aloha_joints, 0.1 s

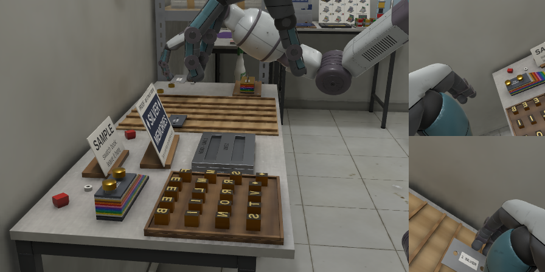R joints 62 29 -9 92 29 -84 8, 853 -365 92, 3 0 -100, 100 2 3, 45, tips 21 24 154, 30 89 155, 5 90 154. L joints 61 95 -24 127 72 -70 50, 580 469 291, 0 0 -100, -98 -20 0, 119, tips 22 14 152, 30 -130 154, 6 -130 154. Torso joints 442. Base. Camera 545 1114 415, 14 -93 -34, -99 -15 0
[1.058, 1.660, -0.414, 2.215, 1.261, -1.227, 0.871, 1.00, 0.022, 0.014, 0.152, 0.030, -0.130, 0.154, 0.006, -0.130, 0.154, 1.085, 0.506, -0.157, 1.602, 0.503, -1.463, 0.136, 0.38, 0.021, 0.024, 0.154, 0.030, 0.089, 0.155, 0.005, 0.090, 0.154, 0.442, 0.000, 0.000, 0.000]

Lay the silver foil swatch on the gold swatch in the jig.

[1.058, 1.661, -0.413, 2.217, 1.261, -1.228, 0.872, 1.00, 0.022, 0.014, 0.152, 0.030, -0.130, 0.154, 0.006, -0.130, 0.154, 1.074, 0.553, -0.113, 1.679, 0.554, -1.535, 0.137, 0.25, 0.021, 0.027, 0.153, 0.030, 0.087, 0.154, 0.005, 0.089, 0.154, 0.442, 0.000, 0.000, 0.000]
